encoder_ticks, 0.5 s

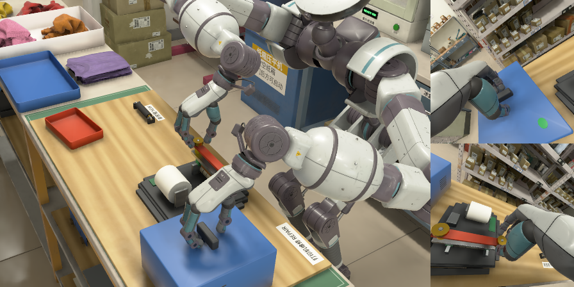R joints 152 21 -101 114 78 -92 112, 670 72 987, -1 1 -100, 94 -34 -1, 25, tips 22 34 152, 33 81 155, 5 77 153. L joints 116 60 -59 94 68 -80 29, 846 405 999, 1 0 -100, -100 2 -1, 44, tips 21 -26 153, 29 -90 154, 6 -90 154. Torso joints 275. Base. Camera 1303 1100 1815, -46 -68 -57, -84 54 3
3781,2282,902,3347,2931,1000,3318,25,22,34,152,33,81,155,5,77,153,3370,2735,1378,3120,2821,1142,2373,44,21,-26,153,29,-90,154,6,-90,154,275,0,0,2048

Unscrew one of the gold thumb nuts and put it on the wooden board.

3801,2138,845,3150,3212,784,3825,35,22,30,153,30,86,155,5,86,154,3368,2736,1378,3121,2821,1144,2373,44,21,-26,153,29,-91,154,6,-91,154,276,0,0,2048
